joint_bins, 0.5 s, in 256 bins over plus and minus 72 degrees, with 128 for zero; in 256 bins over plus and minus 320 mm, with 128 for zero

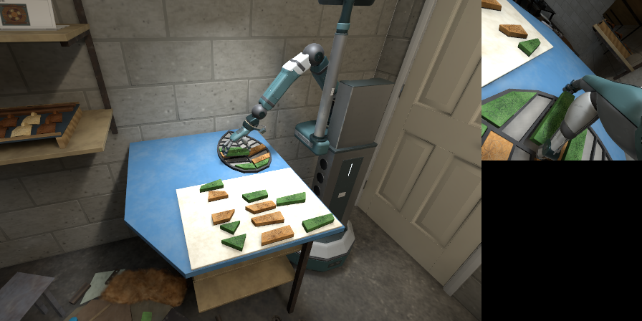R joints -89 31 111 0 0, 51 575 63, 0 2 -100, 1 100 2, 96, tips 15 -21 118, 22 110 122, 4 113 122. Torso joints 567. Base. Camera -973 914 711, 79 -28 -54, -32 -95 2

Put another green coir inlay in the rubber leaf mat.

128 131 130 122 127 255 128 128 128 128 128 128 128 128 128 128 128 128 128
